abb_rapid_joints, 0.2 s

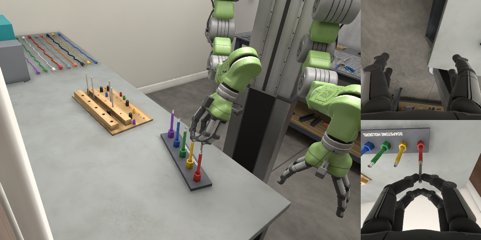R joints -42 10 29 82 100 141 94, 507 49 197, 38 -20 -91, 46 89 -1, 1, tips 19 -9 146, 18 8 146, -18 5 146, -18 -6 146. L joints 26 -17 74 54 123 144 -173, 452 377 176, 0 0 -100, 0 -100 0, 126, tips 18 74 147, 18 -74 147, -18 -74 147, -18 74 147. Torso joints 839. Base. Camera 1054 394 670, -67 -51 -54, -65 76 8
T_ROB_R: MoveAbsJ [-41.8,9.9,28.8,81.9,100.2,141.0,93.6], vmax, fine, tool0;
T_ROB_R: g_MoveTo 1.2;
T_ROB_R: Set_thumb [18.6,-9.4,146.2];
T_ROB_R: Set_index [18.4,7.9,146.2];
T_ROB_R: Set_middle [-18.4,5.2,145.7];
T_ROB_R: Set_ring [-18.4,-5.8,145.6];
T_ROB_L: MoveAbsJ [25.7,-16.6,73.6,54.1,122.6,144.5,-173.1], vmax, fine, tool0;
T_ROB_L: g_MoveTo 126.1;
T_ROB_L: Set_thumb [18.4,74.0,146.6];
T_ROB_L: Set_index [18.4,-74.1,146.5];
T_ROB_L: Set_middle [-18.4,-74.1,146.5];
T_ROB_L: Set_ring [-18.4,74.1,146.5];
Set_torso [838.9];
Set_base [0.0,0.0,0.0];

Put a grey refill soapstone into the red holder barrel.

T_ROB_R: MoveAbsJ [-41.8,10.3,24.9,82.7,104.3,136.0,98.5], vmax, fine, tool0;
T_ROB_R: g_MoveTo 0.0;
T_ROB_R: Set_thumb [18.6,1.1,141.3];
T_ROB_R: Set_index [18.4,-5.8,139.5];
T_ROB_R: Set_middle [-18.4,-8.6,138.9];
T_ROB_R: Set_ring [-18.4,8.0,138.8];
Set_base [-0.2,-0.1,0.0];
